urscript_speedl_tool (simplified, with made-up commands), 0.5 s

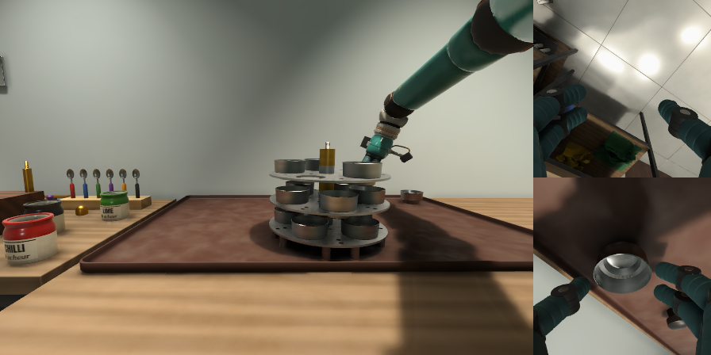R 267 105 678, -32 93 18, -48 0 -87, 59, tips 0 -38 145, 12 38 147, -12 37 147. L -509 -17 -97, 0 100 0, -85 0 -53, 66, tips 0 42 145, 12 -41 147, -12 -40 147. Base. Head -46 7. Camera 160, 0 12 99, 100 0 0

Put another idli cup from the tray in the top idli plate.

right: speedl(in_tool([0.010, 0.000, 0.024, 0.00, 0.00, 0.00]), a=5)
right: rq_move(189)
right: set_thumb([0.000, 0.018, -0.005])
right: set_index([0.000, -0.009, -0.003])
right: set_middle([0.000, -0.011, -0.004])
left: speedl(in_tool([0.000, 0.000, 0.000, 0.00, 0.00, 0.00]), a=5)
left: rq_move(120)
left: set_thumb([0.000, 0.000, 0.000])
left: set_index([0.000, 0.000, 0.000])
left: set_middle([0.000, 0.000, 0.000])
set_base([0.000, 0.000, 0.000])
set_head([0.00, 0.00])
